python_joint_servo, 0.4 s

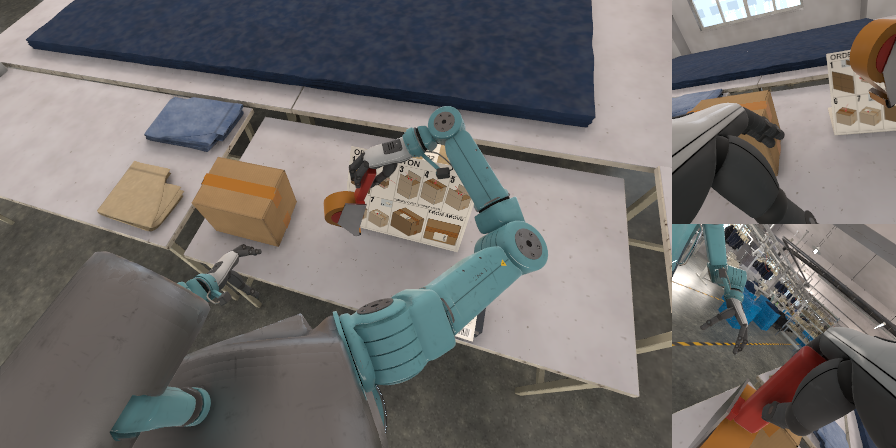R joints 30 68 -14 89 129 -82 -68, 411 -347 1199, 8 43 -90, 22 87 44, 16, tips 15 30 125, 21 61 125, 4 62 125. L joints 34 33 -63 127 21 -64 72, 358 -11 1047, -7 -50 -86, -97 25 -7, 96, tips 15 12 123, 22 -105 124, 4 -107 125. Torso joints 458. Base. Camera -43 -193 1850, 50 -7 -87, -32 -94 -11
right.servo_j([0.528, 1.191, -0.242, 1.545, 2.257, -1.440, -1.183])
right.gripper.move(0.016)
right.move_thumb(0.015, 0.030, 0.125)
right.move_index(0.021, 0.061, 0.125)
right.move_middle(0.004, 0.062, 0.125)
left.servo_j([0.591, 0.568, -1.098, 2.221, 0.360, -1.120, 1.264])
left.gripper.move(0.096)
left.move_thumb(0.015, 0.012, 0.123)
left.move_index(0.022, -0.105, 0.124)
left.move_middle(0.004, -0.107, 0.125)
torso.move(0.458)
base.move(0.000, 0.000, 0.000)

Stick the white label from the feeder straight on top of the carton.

right.servo_j([0.523, 1.192, -0.236, 1.543, 2.264, -1.439, -1.188])
right.gripper.move(0.001)
right.move_thumb(0.018, 0.064, 0.109)
right.move_index(0.020, 0.042, 0.118)
right.move_middle(0.005, 0.048, 0.118)
left.servo_j([0.591, 0.567, -1.099, 2.221, 0.359, -1.122, 1.264])
left.move_index(0.022, -0.106, 0.124)
left.move_middle(0.003, -0.107, 0.125)
base.move(-0.077, -0.105, 0.133)
